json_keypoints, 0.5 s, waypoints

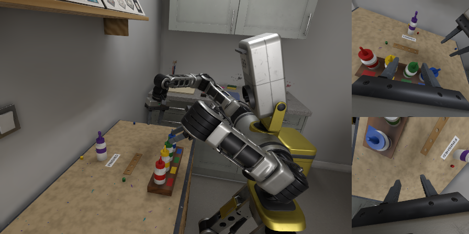R 478 -235 1042, 16 1 -99, 82 55 14, 51. L 375 -78 1053, 80 -11 -59, -10 -99 6, 60. Base. Camera 362 685 1481, 1 -91 -40, -100 -4 6
{"right": {"points": [458.3, -236.1, 1160.2, 448.6, -254.2, 1036.7, 507.4, -215.0, 1047.0]}, "left": {"points": [278.9, -64.7, 1123.1, 371.1, -118.1, 1055.0, 379.0, -38.7, 1050.3]}, "base": [0.0, 0.0, 0.000]}

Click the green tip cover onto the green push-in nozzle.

{"right": {"points": [504.1, -334.5, 1120.2, 525.3, -352.1, 1001.0, 550.0, -312.4, 1009.0]}, "left": {"points": [405.6, -18.1, 1139.9, 468.8, -65.5, 1041.1, 458.1, 12.7, 1029.1]}}
